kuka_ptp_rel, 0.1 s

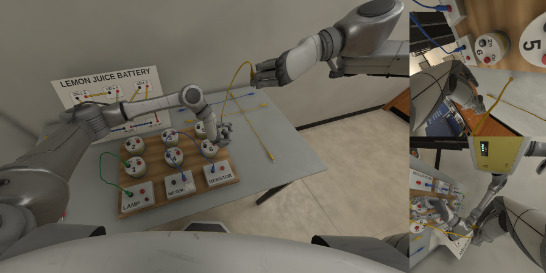R joints 88 85 -91 119 -11 45 23, 504 -118 381, 49 69 -53, -82 58 0, 0, tips 18 40 122, 19 61 124, 7 48 72, -11 45 63. L joints 58 35 -65 93 -74 62 16, 497 -92 123, 23 -85 -47, 84 -7 54, 12, tips 16 -31 122, 18 -71 124, 7 -47 80, -11 -43 71. Torso joints 778. Base. Camera 130 2 617, 59 2 -81, 4 -100 0

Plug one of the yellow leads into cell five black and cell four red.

R: PTP_REL {A1 -0.74, A2 1.92, A3 0.33, A4 -0.82, A5 0.20, A6 2.66, A7 -0.93}
L: PTP_REL {A1 0.42, A2 0.27, A3 -0.02, A4 0.47, A5 -0.04, A6 -0.15, A7 1.76}
L: GRIP(12.0)
